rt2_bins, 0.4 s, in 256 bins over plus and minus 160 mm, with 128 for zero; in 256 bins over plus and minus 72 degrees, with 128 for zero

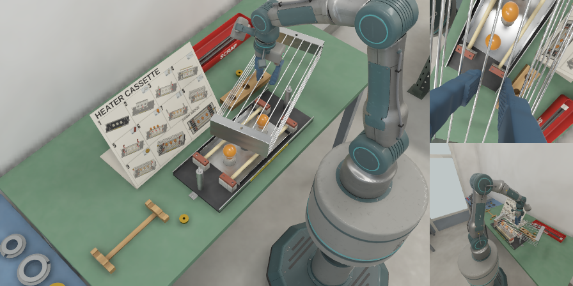R 469 -11 212, 2 -1 -100, 96 28 2, 31. Base. Camera -171 858 1347, 41 -41 -82, -72 -69 -2

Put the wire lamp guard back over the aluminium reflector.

0 113 201 126 128 128 107 193 128 128 128
